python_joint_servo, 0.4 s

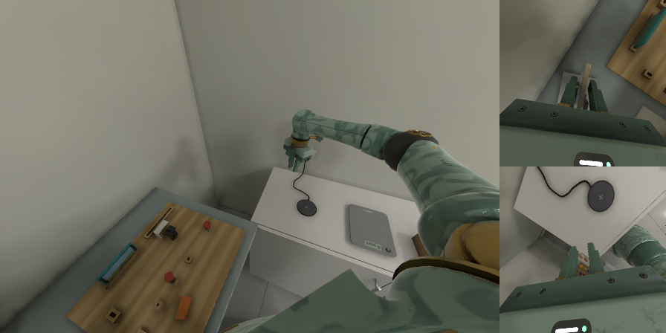R joints 74 55 -81 72 112 -98 132, 509 -422 1050, 1 0 -100, -100 -9 -1, 20. L joints 30 96 -63 99 111 -36 -20, 363 535 1021, 40 -14 -91, -42 -91 -5, 22. Torso joints 482. Base. Camera 103 -35 1527, 68 -31 -67, -41 -91 0
right.servo_j([1.289, 0.956, -1.406, 1.264, 1.946, -1.702, 2.304])
right.gripper.move(0.020)
left.servo_j([0.524, 1.675, -1.095, 1.733, 1.938, -0.628, -0.353])
left.gripper.move(0.022)
torso.move(0.482)
base.move(0.000, 0.000, 0.000)

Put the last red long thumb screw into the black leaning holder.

right.servo_j([1.289, 0.958, -1.406, 1.266, 1.946, -1.701, 2.305])
left.servo_j([0.529, 1.727, -1.096, 1.772, 1.972, -0.631, -0.365])
